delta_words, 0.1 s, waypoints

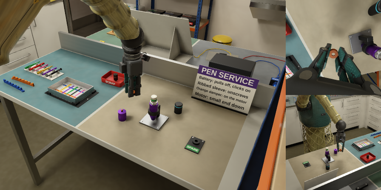R -39 537 824, -1 100 -1, 40 0 -92, 24. Base. Camera 632, 0 56 83, 100 -1 0

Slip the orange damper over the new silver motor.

R right 30 up 70 near 30 tipaway 0 close 2 B500500500
